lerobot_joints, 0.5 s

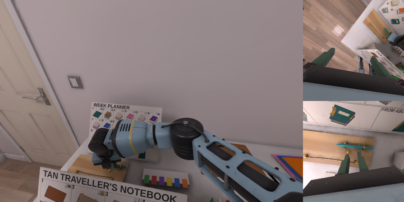R joints 100 -3 -99 65 77 -76 78, 535 58 55, 13 -2 -99, -13 -99 0, 24. L joints -4 134 33 100 129 -83 30, 451 345 376, 0 0 -100, 0 -100 0, 110. Torso joints 454. Base. Camera 171 -28 596, 83 -27 -49, -31 -95 0
{"right_j1.pos": 100.5, "right_j2.pos": -2.6, "right_j3.pos": -99.0, "right_j4.pos": 65.0, "right_j5.pos": 76.7, "right_j6.pos": -76.3, "right_j7.pos": 78.1, "right_grip.pos": 22, "left_j1.pos": -4.3, "left_j2.pos": 134.2, "left_j3.pos": 32.7, "left_j4.pos": 100.5, "left_j5.pos": 128.6, "left_j6.pos": -83.1, "left_j7.pos": 30.3, "left_grip.pos": 100, "t1.pos": 454.4, "forward.pos": 0.0, "left.pos": 0.0, "turn_left.pos": 0.0}

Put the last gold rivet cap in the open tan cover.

{"right_j1.pos": 99.5, "right_j2.pos": -5.9, "right_j3.pos": -98.7, "right_j4.pos": 60.2, "right_j5.pos": 76.2, "right_j6.pos": -75.9, "right_j7.pos": 76.8, "right_grip.pos": 22, "left_j1.pos": -4.3, "left_j2.pos": 134.1, "left_j3.pos": 32.7, "left_j4.pos": 100.5, "left_j5.pos": 128.5, "left_j6.pos": -83.1, "left_j7.pos": 30.2, "left_grip.pos": 100, "t1.pos": 454.5, "forward.pos": 0.1, "left.pos": 0.1, "turn_left.pos": 0.0}
